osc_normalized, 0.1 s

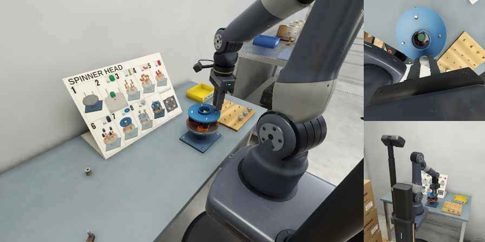R 310 -110 963, 0 0 -100, 79 -62 0, 24. Base. Camera 43 424 1314, 51 -62 -60, -76 -65 3

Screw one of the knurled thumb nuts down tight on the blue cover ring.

[-0.001, 0.007, 0.000, 0.001, -0.001, -0.336, 1.00, 0.000, 0.000, 0.000]
